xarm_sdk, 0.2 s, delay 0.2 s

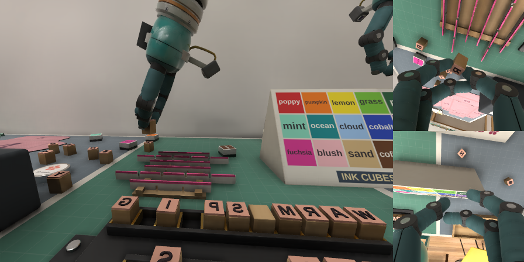R 484 -308 192, 1 -1 -100, 17 -99 1, 7, tips 0 -21 146, 12 19 147, -12 -13 126. L 425 119 99, 14 42 -90, -97 -15 -22, 0, tips 0 13 145, 12 -15 146, -12 11 127. Base. Camera 183 8 124, 98 9 -19, 9 -100 0
right.set_servo_cartesian([484.1, -308.4, 191.8, 179.4, -0.2, 9.9])
right.set_gripper_position(46)
right.move_thumb(0.0, -20.6, 145.7)
right.move_index(11.5, 19.4, 146.9)
right.move_middle(-11.5, -12.8, 126.1)
left.set_servo_cartesian([425.3, 118.6, 99.1, -166.5, 22.4, -76.2])
left.set_gripper_position(0)
left.move_thumb(0.0, 13.1, 144.7)
left.move_index(11.5, -15.1, 146.4)
left.move_middle(-11.5, 11.5, 127.1)
base.move(0.0, 0.0, 0.0)

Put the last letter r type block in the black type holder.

right.set_servo_cartesian([534.7, -402.5, 153.7, 179.8, 0.1, -4.7])
right.set_gripper_position(44)
right.move_thumb(0.0, -21.2, 145.9)
right.move_index(11.5, 19.3, 146.9)
right.move_middle(-11.5, -13.2, 126.7)
left.set_servo_cartesian([359.2, 78.1, 93.3, -166.7, 22.2, -68.9])
left.move_thumb(0.0, 3.2, 140.1)
left.move_index(11.5, -5.6, 142.7)
left.move_middle(-11.5, 13.1, 125.9)
